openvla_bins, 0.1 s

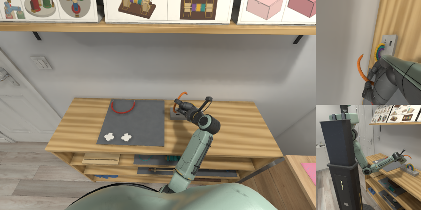R 101 -25 805, -76 -48 44, 42 15 89, 0, tips 23 42 129, 24 68 130, 8 54 78, -13 51 69. Base. Head -40 49. Camera 789, 0 -65 -76

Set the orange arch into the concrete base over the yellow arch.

140 127 128 121 131 153 0 128 128 128 128 128 128 128 128 128 128 128 128 128 128 128 128 128
